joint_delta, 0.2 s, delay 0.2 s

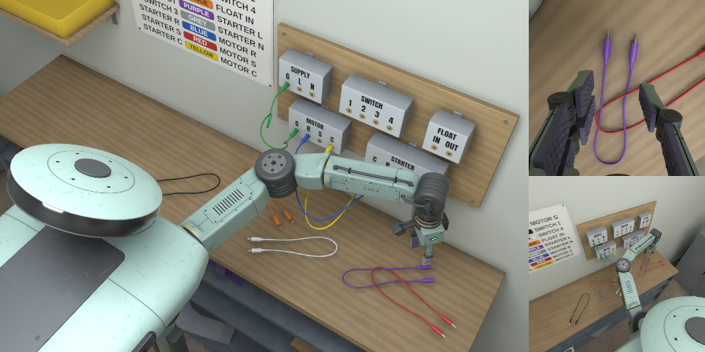R joints 9 101 86 68 -96 -93 -32, 689 -455 121, 7 -8 -99, -73 -69 0, 43. Torso joints 621. Base. Camera -202 -593 1410, 52 37 -77, 56 -83 -1

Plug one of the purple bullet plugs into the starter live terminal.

R513461513452533531566500 B500500500
